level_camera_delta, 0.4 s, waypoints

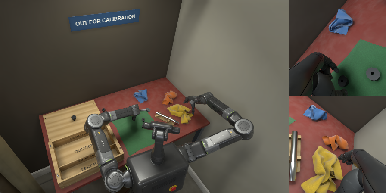R 430 1027 971, 0 100 0, -40 0 92, 96, tips 15 -12 123, 21 106 124, 4 106 125, -13 107 122, -28 104 102. L 11 1144 946, -1 100 0, 15 0 -99, 28, tips 15 -17 124, 15 -76 125, 6 -44 74, -10 -40 66, -21 -39 60. Base. Camera 2026, 6 69 72, 100 -9 0

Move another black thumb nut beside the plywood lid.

R500500500500500500500 L500514499500500500499t500500500i500499500m500500500r500500500l500500500
